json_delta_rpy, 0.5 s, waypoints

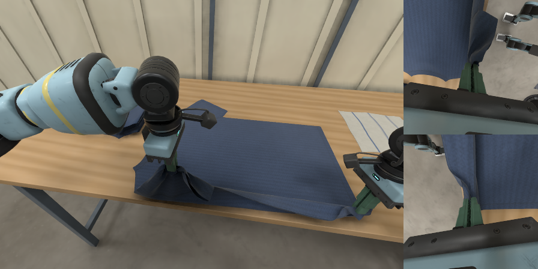R 459 -351 882, -16 4 -99, 98 11 -16, 3. L 447 122 981, 0 0 -100, -100 3 0, 3. Base. Head 8 43. Camera 189 12 1332, 72 11 -68, 15 -99 0

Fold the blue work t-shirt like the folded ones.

{"right": {"position": {"x": 27.3, "y": -0.7, "z": -2.7}, "rotation": {"roll": -0.8, "pitch": 3.2, "yaw": -13.3}, "grip": 0.00}, "left": {"position": {"x": 75.8, "y": 0.6, "z": -8.8}, "rotation": {"roll": 0.0, "pitch": -0.3, "yaw": 3.9}, "grip": 0.00}, "base": {"forward": 0.0, "left": -0.1, "turn_left": 0.0}}
